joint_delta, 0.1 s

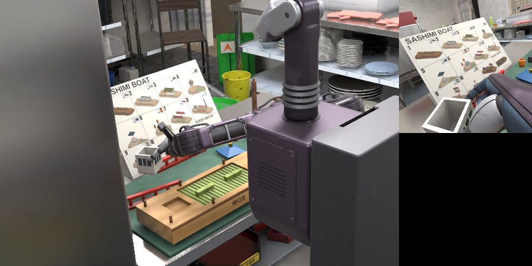R joints 68 31 -87 91 8 -72 156, 658 -92 962, 70 42 -58, 51 -86 0, 38, tips 12 1 105, 13 65 106, 5 37 53, -8 35 48, -18 34 43. Torso joints 692. Base. Camera -531 721 1673, 70 -58 -42, -66 -75 -7

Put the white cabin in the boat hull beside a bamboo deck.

R500565487584501582465485t500509501i501492499m500500500r500500500l500500499
